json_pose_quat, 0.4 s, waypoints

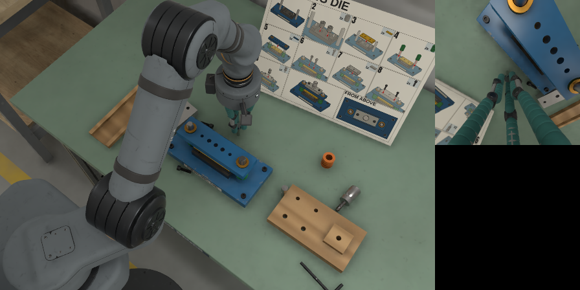R 566 -35 52, 0 0 -100, -100 0 0, 14. Camera 111 -365 970, 36 32 -88, 61 -79 -4
{"arm": {"position": [0.566, -0.035, 0.052], "rotation": [0.000, -0.705, 0.709, -0.002], "gripper": 0.014}}

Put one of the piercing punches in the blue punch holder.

{"arm": {"position": [0.549, -0.032, 0.140], "gripper": 0.000}}
